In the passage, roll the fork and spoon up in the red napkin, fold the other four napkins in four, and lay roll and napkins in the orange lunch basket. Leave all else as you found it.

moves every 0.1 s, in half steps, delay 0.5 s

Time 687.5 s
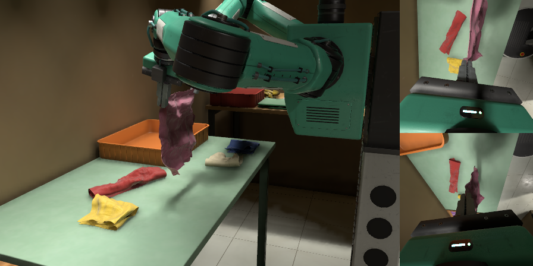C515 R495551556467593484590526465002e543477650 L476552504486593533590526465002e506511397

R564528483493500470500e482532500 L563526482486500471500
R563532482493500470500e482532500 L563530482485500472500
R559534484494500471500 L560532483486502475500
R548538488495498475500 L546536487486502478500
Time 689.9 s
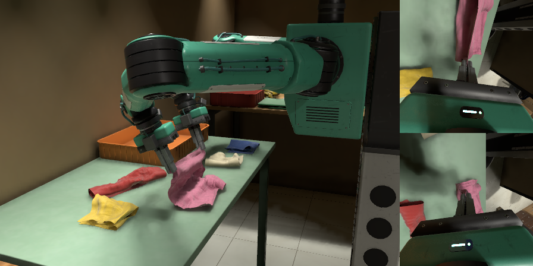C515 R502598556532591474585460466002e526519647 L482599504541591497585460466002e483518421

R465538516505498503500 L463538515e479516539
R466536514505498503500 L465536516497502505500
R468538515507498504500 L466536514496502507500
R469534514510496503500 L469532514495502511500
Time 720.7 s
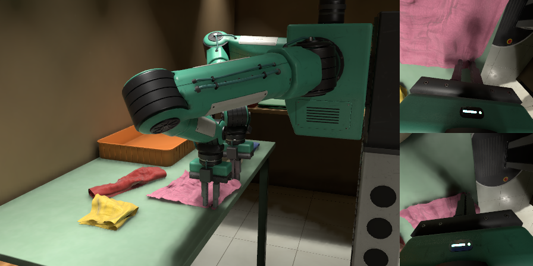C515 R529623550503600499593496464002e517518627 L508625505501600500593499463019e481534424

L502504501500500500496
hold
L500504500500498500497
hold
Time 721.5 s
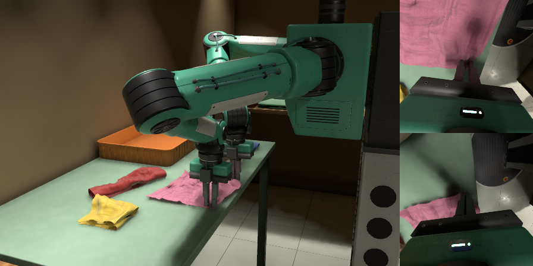C515 R529623550503600499593496464002e517518627 L508625505500600500593500463011e481534424

hold
L500504500500500500504
L500504500500500500497
L503504499500500500497
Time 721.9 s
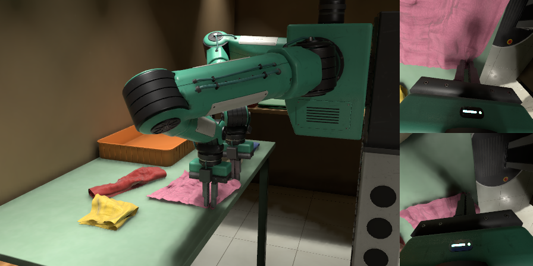C515 R529623550503600499593496464002e517518627 L508625505500600500593500463010e482534423

hold
hold
hold
L503506499500498500505
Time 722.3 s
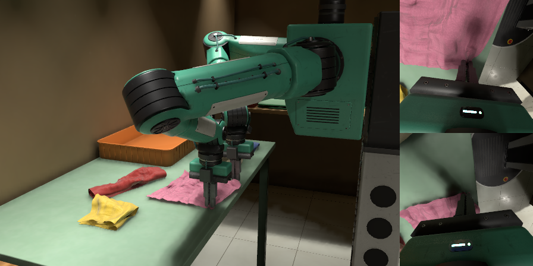C515 R529623550503600499593496464002e517518627 L508625505500600500593500463005e481534424

hold
L503504499
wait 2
R488476505501500503500 L495478502497500501500
R474454512500500504500 L487452503
R468442515500500504500 L483434507
R468438515 L480432508
R463436515501500503500e517450524 L474432512
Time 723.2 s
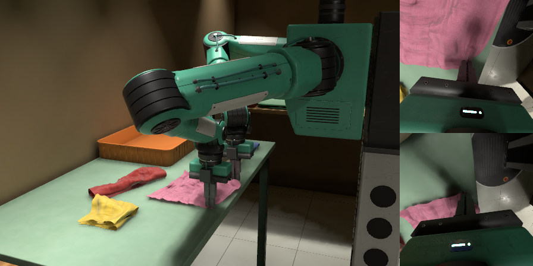C515 R529623550503600499593496464002e517518627 L508625505500600501593500464002e482534423

R461438516e519452525 L470436512
R463444515e518462522 L471444513
R471454513 L477454511
R485474508 L488472507
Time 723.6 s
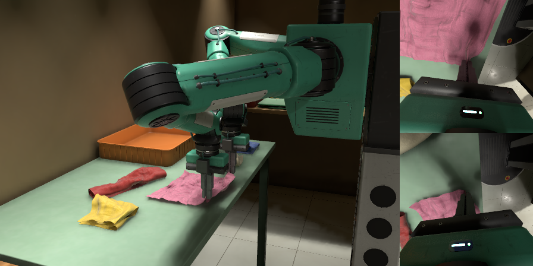C515 R525617551502600499593498464002e519512631 L506618505500600500593500464002e482529422

hold
R502498501
hold
hold
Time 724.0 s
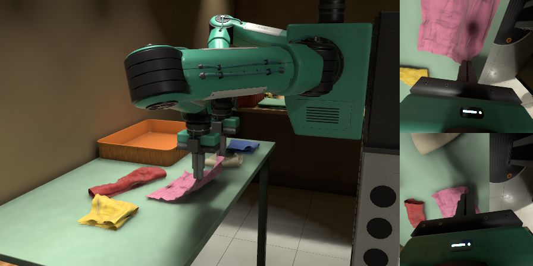C515 R516602555500600500593500464002e523502635 L499603507500600500593500464002e483522421

hold
R504500502
R504502502 L502500501
hold
hold
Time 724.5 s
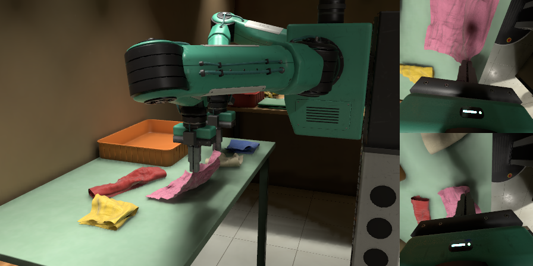C515 R514599556500600500593500464002e524500637 L497600508500600500593500464002e483520421

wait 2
R503498504 L503498499
R504498504 L502498496
R505498507 L500498496
R505500507 L500498496
R504500506 L500498496
R504498506 L500498496
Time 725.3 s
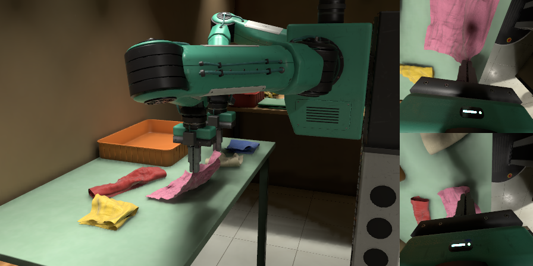C515 R514599556500600500593500464002e524500637 L497600508500600499593500464002e483520421

R504498506 L500498496
hold
hold
hold
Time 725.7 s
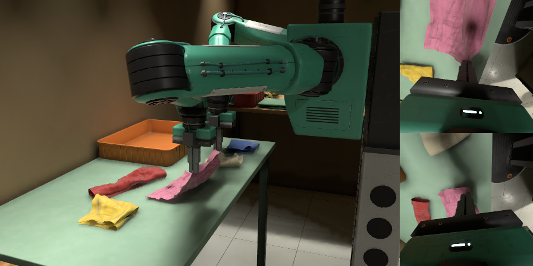C515 R514599557500600500593500464002e524500638 L497600507500600500593500464002e484520420

hold
R504496502 L502496501e497488505
R504484502e500486500 L502486501e498480504
R502468501e500470500 L502468501e499470502
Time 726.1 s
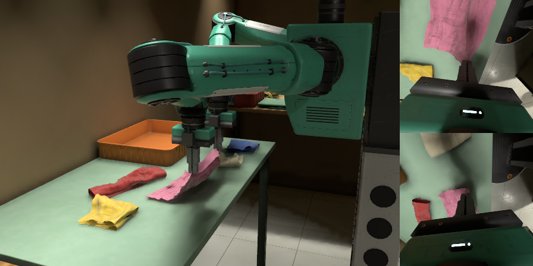C515 R515599558500600500593500463002e525500639 L496600506500600500593500464002e485520418

R502456501e500460500 L504456500e500460500
R504446500e501454503 L504444502e500454500
R504446502e503452504 L504444502e500454500
R502454501e502458501 L502454501e499456502
R502464501e500466500 L502464501e499464502
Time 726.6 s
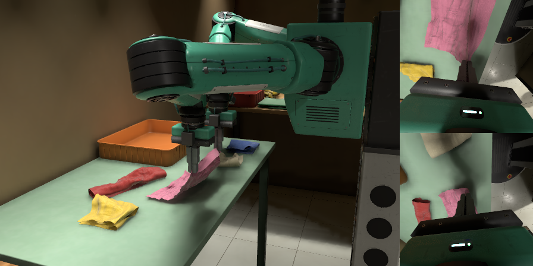C515 R515598558500600500593500464002e525499639 L496599506500600500593500464002e484518419

R502466501e499470502 L502466501e499468502
R502462501e499466502 L502460501e499464502
R504460502e499462502 L504458502e499460502
R504464502e498464499 L504464502e498462504
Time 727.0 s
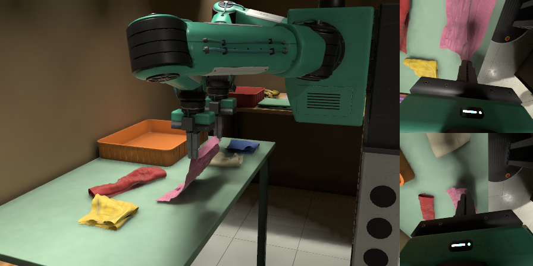C515 R515587558500600500593500464002e525489639 L496588506500600500593500464002e485508418

R504476502e496474498 L504476502e496470504
L502490501
hold
hold
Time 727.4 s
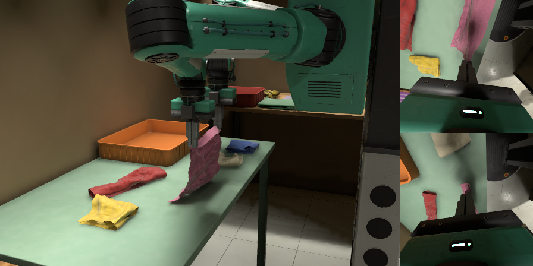C515 R515579558500600500593500464002e525481639 L496580506500600500593500464002e485500418

hold
hold
hold
R508494502500510500500 L492492512500510500500
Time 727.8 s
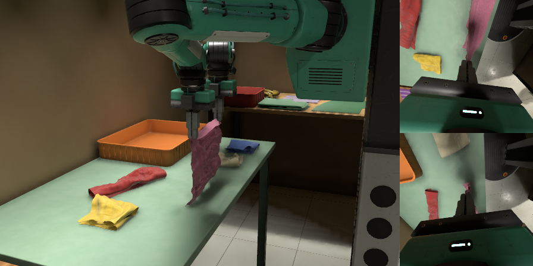C515 R515574558500600500593500464002e525475639 L496575506500600500593500464002e484494419

R513490502500520500500 L478488522500520500500
R517486502500526500500 L470484530500526500500
R519484503500528500500 L469482531500528500500
R520484501500530500500 L468482533499530502500
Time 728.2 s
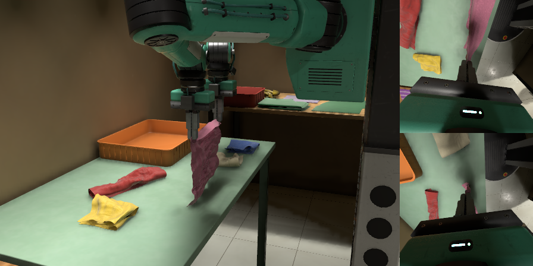C515 R515574558500600500593500464002e525475639 L496575506500600500593500464002e484494419

R521486502500532500500 L467482535501532503500
R521488502500532500500 L472486535502532501500
R521490499500532500500 L478490536500532500500
R521492499500530500500e502490496 L485492535500530500500e481488539
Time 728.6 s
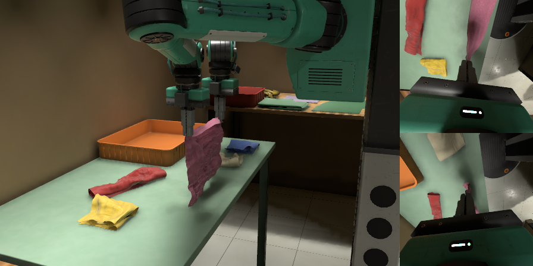C515 R517573558500600500588500452002e525474639 L492573510500600500588500452002e482493422

R523494498500528500500 L490494538500530500500
R526496497500528500500 L492494539499530502500
R525498495500530500500 L495496542499528502500
R525498495500530500500 L496496545500528500500
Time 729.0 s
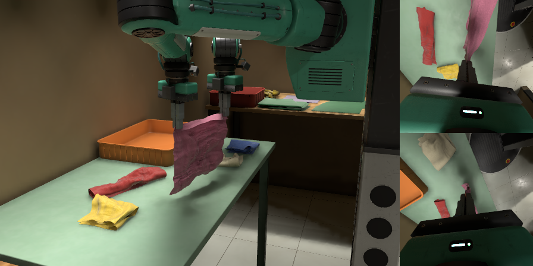C515 R520570558500600500575500433002e526472640 L484570517500600500574500433002e479491428

R527496495500528500500 L499496547500530500500
R527496495500528500500 L501496547500530500500
R527498495500530500500 L503496548500528500500
R527498495498530499500e499496493 L507496550500528500500
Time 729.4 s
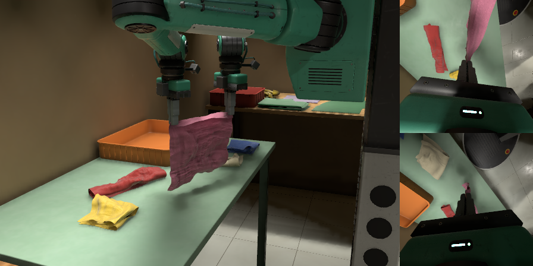C515 R525569558500600500558500419002e526470638 L481569525500600500557500418002e475489437

R525498495498528499500 L509496549502528501500
R525498495500528500500 L512498548502530501500e490494553
R523498494500530500500 L513498546500530500500e490496556
R521498493500530500500 L517498546499530502500
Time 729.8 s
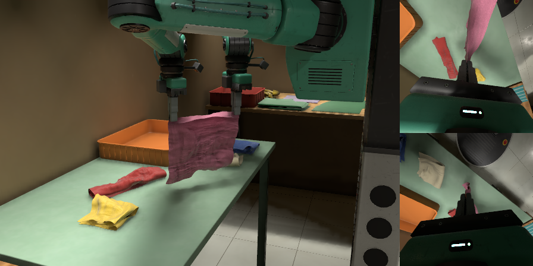C515 R530569556500600500539500408002e526469637 L480569535500600500538500408002e471489447

R521500493500530500500 L519500547500530500500
R521502493500534500500 L524502552500534500500
R520504492500538500500 L527502558500538500500
R518506491500536500500 L529504559500538500500
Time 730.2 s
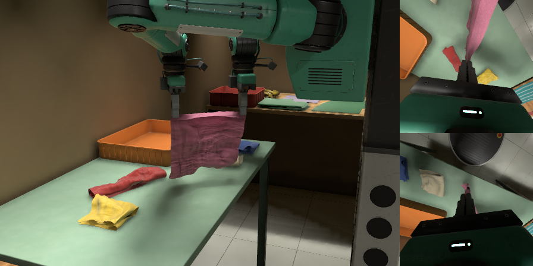C515 R535569555500600500518500402002e525469635 L482569545500600500517500402002e468488457

R516508490500534500500 L529508554500534500500e499506562
R514508489500528500500 L523510543502528501500
R511510487500522500500e492508485 L518510531502522501500
R503516484501512498500e490508479 L509514513503512499500
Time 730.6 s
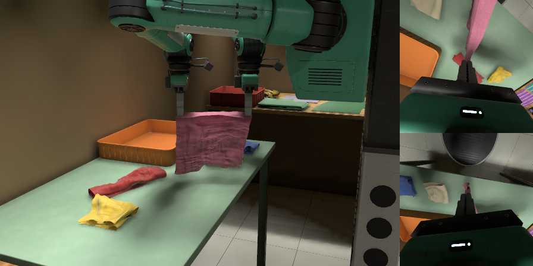C515 R539569553500600500494500400002e524469632 L485569556500600500494500400002e466489469

R496522480504506497500e486516471 L500520496505504498500
R493530470511502496500 L490530475510500498500
R489538459513500495500 L486538460513500495500
R486544451513500495500 L483544449516500495500
